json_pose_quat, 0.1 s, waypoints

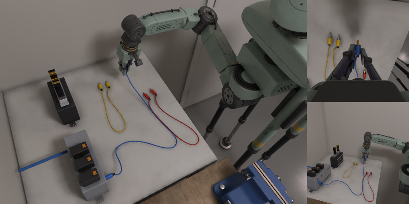R 613 -312 82, 12 -14 -98, -96 -26 -8, 14. Base. Camera 804 406 877, -25 -52 -81, -93 35 7
{"arm": {"position": [0.613, -0.312, 0.082], "rotation": [0.020, 0.790, -0.606, 0.089], "gripper": 0.014}, "base": [0.000, 0.000, 0.000]}

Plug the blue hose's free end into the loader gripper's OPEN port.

{"arm": {"position": [0.657, -0.307, 0.112], "rotation": [0.036, 0.901, -0.399, 0.169], "gripper": 0.001}}
